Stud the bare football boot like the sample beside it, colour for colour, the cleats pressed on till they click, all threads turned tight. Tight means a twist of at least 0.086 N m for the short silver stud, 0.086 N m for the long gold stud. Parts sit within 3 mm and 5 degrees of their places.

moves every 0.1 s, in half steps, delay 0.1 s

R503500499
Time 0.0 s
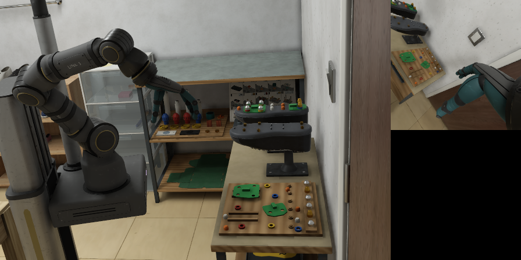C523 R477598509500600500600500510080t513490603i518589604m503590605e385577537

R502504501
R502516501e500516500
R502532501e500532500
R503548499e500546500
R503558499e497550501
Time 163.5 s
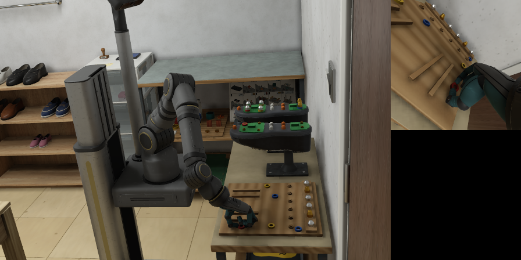C523 R513697530502600500599498484007t515525590i515552591m505537557e476606594

hold
hold
R502498501m500501498
R502490501
R502472508
R502452518
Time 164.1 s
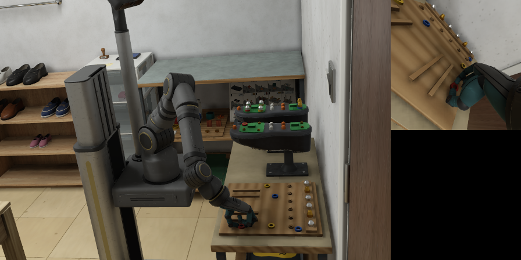C523 R513697530502600500599498484007t515525590i515552592m505538555e475606595

R508436546
R512428573
R516424596500500500500
R516426608
R518428612
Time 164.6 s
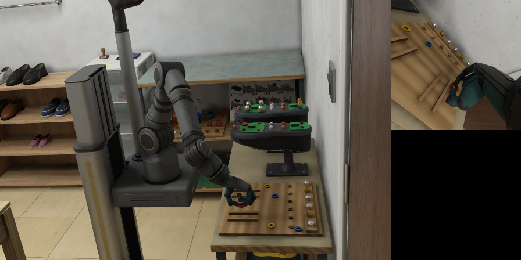C523 R515683542502600499599498484007t515525590i515552592m505538554e467597607

R517428614
R518428612
R517428614
R518428612
R518428612
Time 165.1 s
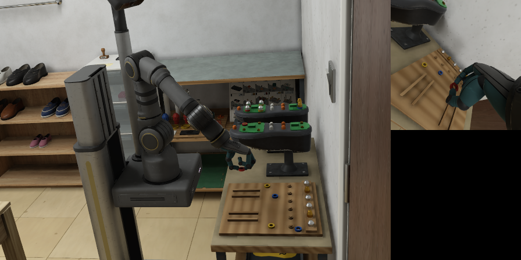C523 R519665570502600499599497484007t515525590i515552592m505538554e437592624

R518430615
R517434616
R520444620
R520456620
R518480615
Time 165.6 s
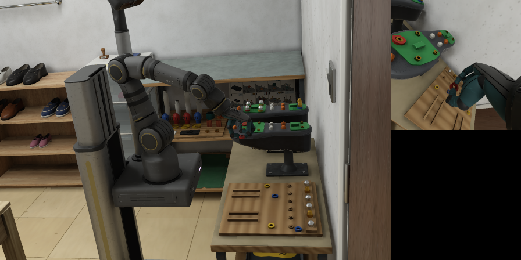C523 R522651596502600499599498484007t515525590i515552592m505538554e425596634

R517504602
R512524570
R508532539
R503524514
R502514504
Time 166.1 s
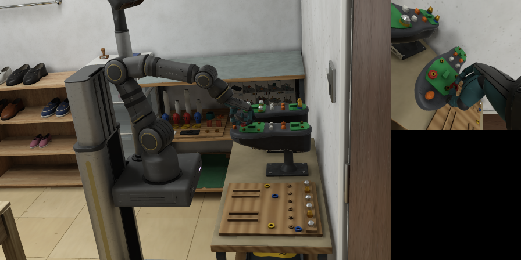C523 R525653614502600499599498484007t515525590i515552592m505538554e423598637

hold
hold
hold
hold
Ri501495497
hold
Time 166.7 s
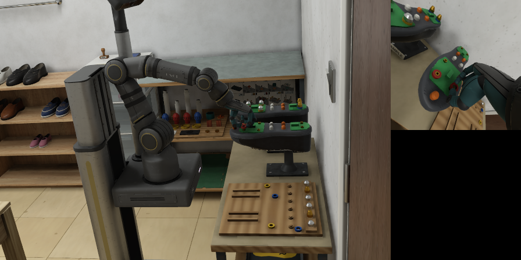C523 R525654614502600500599498484007t515525590i515552592m505538554e423598637

hold
hold
R504502498
hold
R502504497
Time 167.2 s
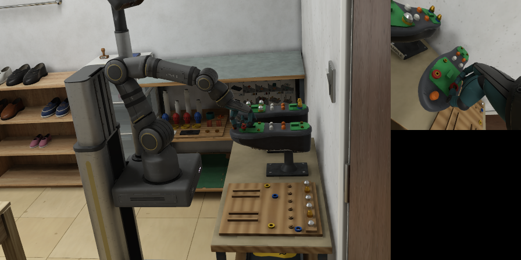C523 R525654614502600500599498484007t515525590i516551592m505538554e423598637

R501504498
R501504498
R503504499
hold
R501502498
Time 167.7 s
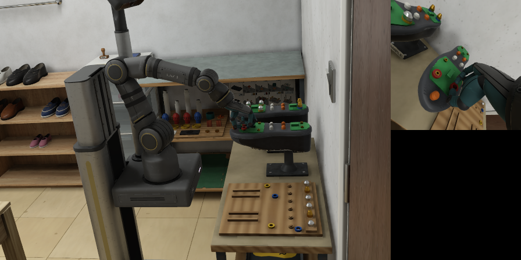C523 R525655614502600500599498484007t515525590i516552592m505538554e424597637

R499500497
R498500499
hold
R502502501
hold
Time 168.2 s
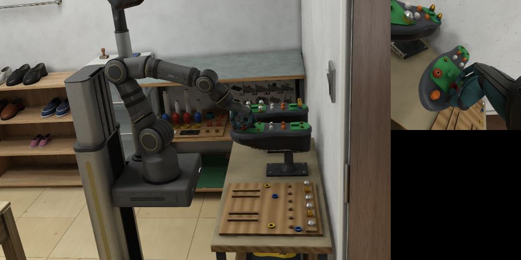C523 R525655614502600500599498484007t515525590i516551592m505538554e423598637

R503502499
R501502498
hold
hold
hold
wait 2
